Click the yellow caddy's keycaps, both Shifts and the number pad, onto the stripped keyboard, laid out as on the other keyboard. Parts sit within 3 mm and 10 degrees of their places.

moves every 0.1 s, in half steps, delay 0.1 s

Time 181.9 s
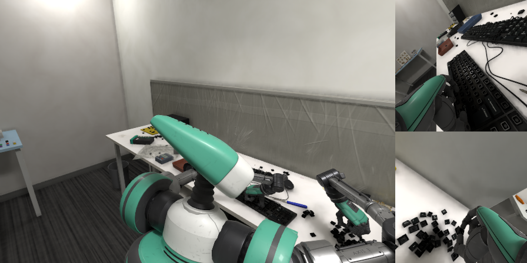C519 R644650398500600501567500426004t518533606i519559608m506544564r490542558l478541552e619593333 L570666463495600507565509425030t514484607i515420611m506457574r490460566l479461559e507608448

R484502522e496482518 L497508504t503488500i502511498
R461504538e491478536 L493480508503502505500t503488500i502511499e498474501
R437502557500502500500e485472559 L483446511504506503500i501506499e483446511
R415504571e477472579 L453436526500524500500t501496500i500506500e441420539
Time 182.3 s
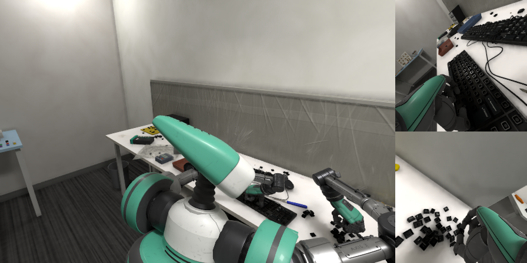C519 R640650402500600500567500426004t518533606i519559608m506544564r490542558l478541552e618591337 L570665464493600507565510424017t516475607i517430608m506457574r490460566l479461559e506606449

R404508576500504500500e469468592 L415458544495544498500t499506499i500504498
R402516581e462482598 L387474560489556497500t499507500i500501500
R401520584e453484598 L378478565487562497500t500501500i500501500
R402528581501502502500e448496596 L378480565489564497500i500501501
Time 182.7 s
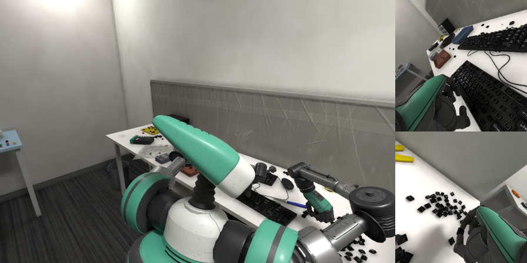C519 R621652418501600500565499424004t518533606i519559608m506544564r490542558l478541552e612585355 L555655472497600506542506409015t517476606i518434607m506457574r490460566l479461559e485593461

R405528578e444510594 L381482561492564497500t500496500
R411534572503502501500e448526583 L379486562495564498500t500496498i501504498
R421540565504502498500e449530571 L380490564497564499500t501489496i502511495m500500497r500500497l500500498
R440534549e458524553 L387492560500562500500t500498500i500499500m500499500r499500500l500500501
